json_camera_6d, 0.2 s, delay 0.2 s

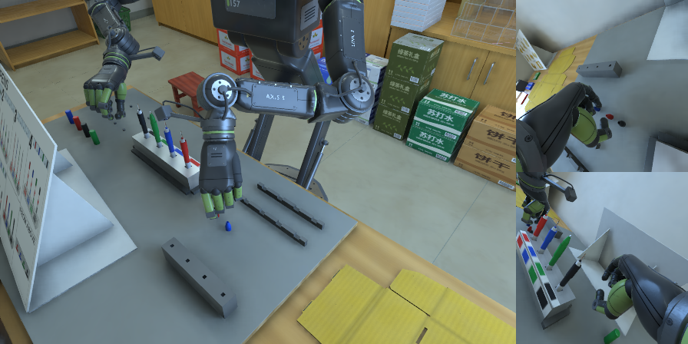R -345 -121 815, -1 98 18, -8 17 -98, 10, tips 18 29 106, 18 65 108, 6 43 74, -10 40 66, -22 39 59. L -83 70 682, 3 75 66, -2 -66 75, 12, tips 18 -28 106, 18 -67 108, 6 -43 74, -10 -40 66, -21 -39 60. Base. Camera 1361, -3 -75 -66
{"right": {"position": [-0.345, -0.121, 0.815], "rotation": [0.997, 0.020, -0.076, -0.079, 0.175, -0.981], "gripper": 0.010, "thumb": [0.018, 0.029, 0.106], "index": [0.018, 0.065, 0.108], "middle": [0.006, 0.043, 0.074], "ring": [-0.010, 0.040, 0.066], "little": [-0.022, 0.039, 0.059]}, "left": {"position": [-0.083, 0.070, 0.682], "rotation": [-0.999, 0.037, 0.008, -0.018, -0.661, 0.750], "gripper": 0.012, "thumb": [0.018, -0.028, 0.106], "index": [0.018, -0.067, 0.108], "middle": [0.006, -0.043, 0.074], "ring": [-0.010, -0.040, 0.066], "little": [-0.021, -0.039, 0.060]}, "base": [0.000, 0.000, 0.000]}

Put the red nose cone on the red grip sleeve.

{"right": {"position": [-0.345, -0.121, 0.815], "rotation": [0.997, 0.020, -0.076, -0.079, 0.175, -0.981], "gripper": 0.010, "thumb": [0.019, 0.028, 0.106], "index": [0.018, 0.065, 0.108], "middle": [0.006, 0.043, 0.074], "ring": [-0.010, 0.040, 0.066], "little": [-0.021, 0.038, 0.059]}, "left": {"position": [-0.082, 0.092, 0.700], "rotation": [-0.999, 0.039, 0.008, -0.019, -0.661, 0.750], "gripper": 0.005, "thumb": [0.018, -0.033, 0.106], "index": [0.018, -0.062, 0.108], "middle": [0.006, -0.044, 0.074], "ring": [-0.010, -0.040, 0.066], "little": [-0.021, -0.039, 0.060]}, "base": [0.000, 0.000, 0.000]}
